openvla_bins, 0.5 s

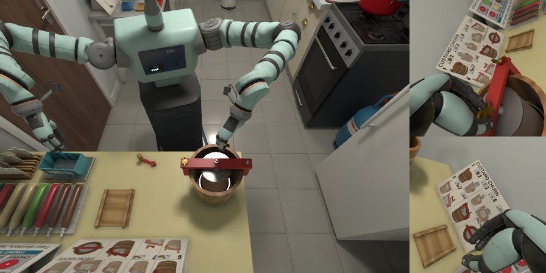R -446 21 605, 2 54 84, 42 76 -49, 17, tips 13 25 104, 18 54 105, 4 54 105. L 63 22 641, 1 52 85, 60 -68 41, 11, tips 13 -25 104, 18 -47 105, 3 -49 105. Base. Camera 1608, -2 -54 -84

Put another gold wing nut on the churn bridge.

128 128 128 128 128 128 53 128 128 128 128 128 128 128 128 128 183 157 105 128 144 152 0 128 128 128 128 128 128 128 128 128 128 128 128
